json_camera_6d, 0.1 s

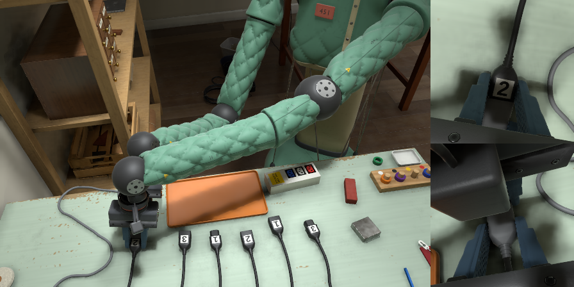R -202 216 903, -3 99 -16, -100 -4 -7, 31. L -201 250 870, -8 86 51, -100 -5 -8, 29. Camera 799, -6 -71 -70
{"right": {"position": [-0.202, 0.216, 0.903], "rotation": [0.076, -0.159, -0.984, -0.997, -0.042, -0.070], "gripper": 0.031}, "left": {"position": [-0.201, 0.250, 0.870], "rotation": [0.045, 0.514, -0.856, -0.996, -0.047, -0.081], "gripper": 0.029}}

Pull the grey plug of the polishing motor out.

{"right": {"position": [-0.203, 0.214, 0.907], "rotation": [0.080, -0.155, -0.985, -0.996, -0.043, -0.074], "gripper": 0.000}, "left": {"position": [-0.202, 0.252, 0.870], "rotation": [0.044, 0.514, -0.857, -0.996, -0.048, -0.079], "gripper": 0.000}}
